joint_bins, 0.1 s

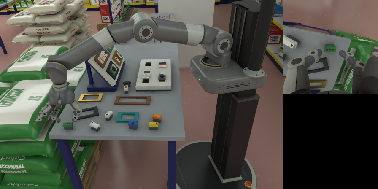R joints -9 65 -7 48 -14 73 -11, 828 78 66, 10 -1 -99, 99 -10 10, 54, tips 0 -40 175, 30 125 157, 0 37 178, -30 125 157. Torso joints 821. Base. Camera 567 1040 773, -10 -83 -55, -98 16 -7

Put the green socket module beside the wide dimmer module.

128 130 128 128 129 125 129 89 128 130 128 128 128 128 128 126 128 128 128 128 128 128 128 128
